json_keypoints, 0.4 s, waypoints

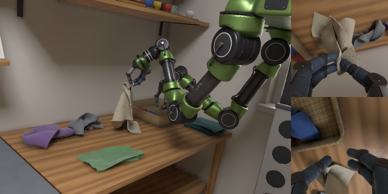R 592 -99 137, 14 0 -99, -97 18 -14, 28, tips 0 -23 146, 12 22 146, -12 22 147. L 620 127 285, 41 0 -91, 32 94 14, 1, tips 0 8 143, 12 -10 145, -12 -10 145. Base. Camera -286 1082 533, 63 -74 -23, -74 -66 13
{"right": {"points": [575.2, -99.1, 255.9, 615.4, -102.8, 140.4, 569.0, -94.3, 133.8], "thumb": [0.0, -23.0, 145.7], "index": [11.5, 21.7, 146.4], "middle": [-11.5, 21.9, 146.6]}, "left": {"points": [571.2, 127.2, 395.0, 623.3, 136.8, 286.8, 616.6, 117.0, 283.9], "thumb": [0.0, 8.2, 142.8], "index": [11.5, -10.2, 145.2], "middle": [-11.5, -9.8, 144.8]}, "base": [0.0, 0.0, 0.000]}

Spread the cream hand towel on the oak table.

{"right": {"points": [573.7, -100.2, 255.6, 613.8, -104.0, 140.0, 567.0, -95.5, 133.5], "thumb": [0.0, -23.2, 145.6], "index": [11.5, 22.0, 146.5], "middle": [-11.5, 21.8, 146.6]}, "left": {"points": [569.7, 125.7, 401.1, 623.6, 135.1, 293.9, 617.4, 116.4, 290.9], "thumb": [0.0, -5.9, 136.1], "index": [11.5, 2.6, 140.0], "middle": [-11.5, 1.8, 139.8]}, "base": [0.0, -0.1, 0.000]}
